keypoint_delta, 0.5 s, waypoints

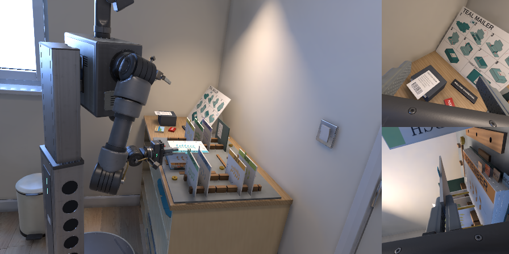R -7 556 1228, 87 0 50, 0 100 0, 4. L -142 332 1769, 54 49 69, 79 -2 -61, 110. Base. Camera 652, 4 33 94, 99 -12 0

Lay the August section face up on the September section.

R500533500499514503501504497 L500500500 B500500500
